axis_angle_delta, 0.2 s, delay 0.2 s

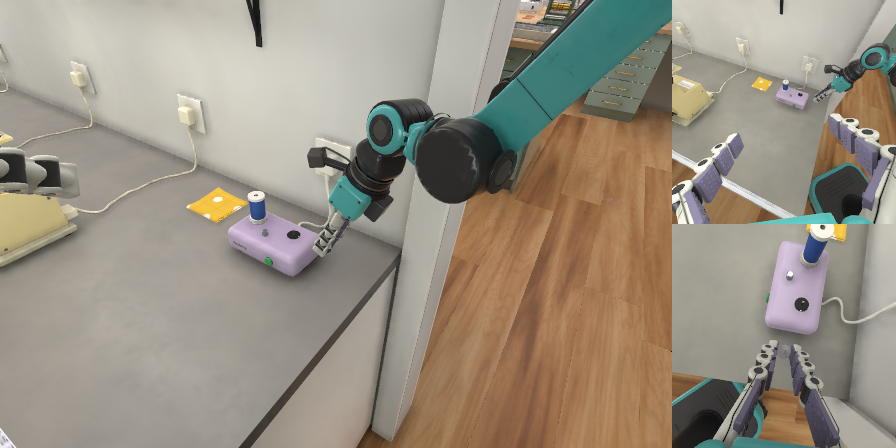R 588 147 826, 30 29 -91, 70 -72 0, 19. L 367 442 1084, 73 -35 -58, -26 -94 24, 116. Camera 75 251 1246, 79 -18 -59, -20 -98 3

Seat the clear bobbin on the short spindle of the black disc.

right position: 4.5 3.0 1.4; rotation: 0.51 -0.35 0.78 0.6; gripper: 0.0
left position: 0.1 0.0 0.0; rotation: 0.97 -0.23 0.06 0.1
